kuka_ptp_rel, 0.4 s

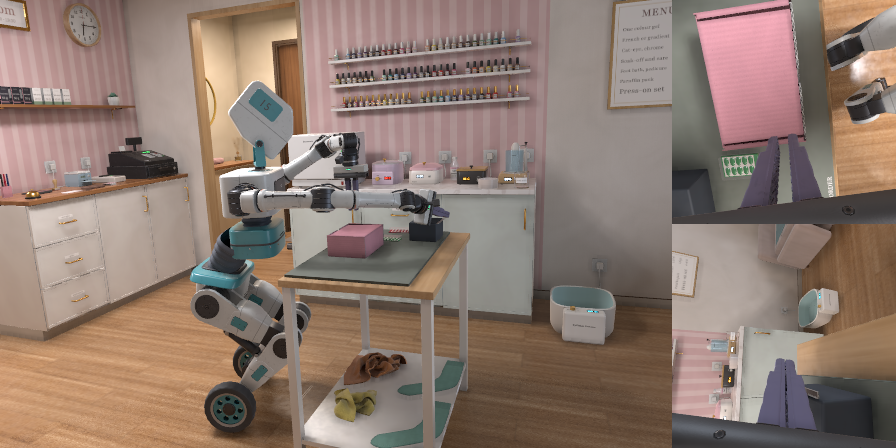R joints 92 14 -104 35 -16 32 22, 799 -27 117, 61 72 -34, -22 -26 -94, 0. L joints 121 2 -97 73 120 -93 -36, 442 -42 161, 3 0 -100, -96 28 -3, 13. Torso joints 126. Base. Camera 573 -2005 496, -10 97 -20, 99 9 -5

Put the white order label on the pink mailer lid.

R: PTP_REL {A1 9.61, A2 15.26, A3 -7.11, A4 28.48, A5 -3.32, A6 -9.58, A7 9.04}
